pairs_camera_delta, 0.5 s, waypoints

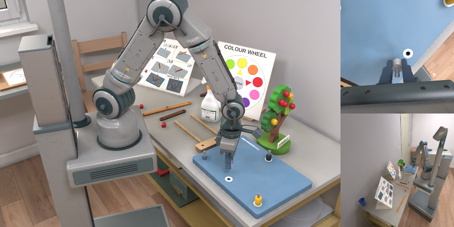R 200 168 1221, 4 85 52, -32 50 -80, 18. Camera 852, -4 -85 -52

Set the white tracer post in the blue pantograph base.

position x=-3 y=+20 z=-22 rotation rx=-0.2 ry=-2.9 rz=-1.8 grip=-18
